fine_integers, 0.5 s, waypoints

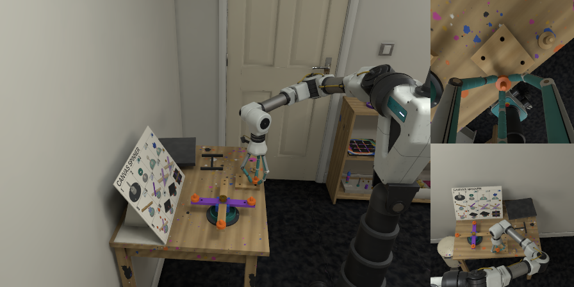R 419 -302 44, 0 0 -100, -96 -29 0, 27, tips 0 -17 199, 18 11 199, -19 11 199. Base. Camera 506 871 900, 7 -86 -50, -100 -7 0
41932,-30186,4417,25194,-18751,-14,2716,0,-1722,19865,1793,1061,19919,-1903,1082,19910,0,0,0

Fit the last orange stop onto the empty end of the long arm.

50948,-26557,9708,25197,-18759,13,1273,0,116,19249,-676,-409,18967,552,-380,18944,-5,-17,3
